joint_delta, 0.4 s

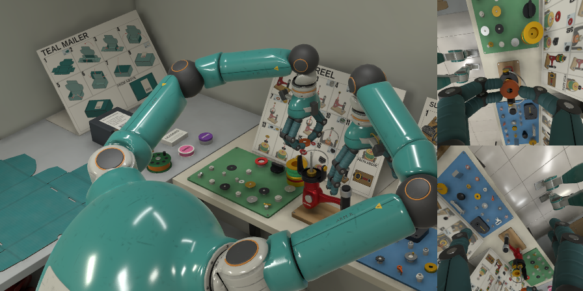R joints 133 67 -69 99 113 -106 -89, 482 -156 254, 1 0 -100, -90 43 0, 126, tips 0 -75 146, 12 74 147, -12 74 147. L joints 129 53 -75 80 -76 100 55, 567 109 193, 0 1 -100, 100 -5 0, 22, tips 0 21 129, 12 -19 131, -12 -18 130. Torso joints 356. Base. Camera -537 -1011 1153, 51 69 -52, 77 -63 -8

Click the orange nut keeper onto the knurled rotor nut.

R502500501500501499500500 L522448485473510488625485t500497499i500504499m500503499 T499 B500500500
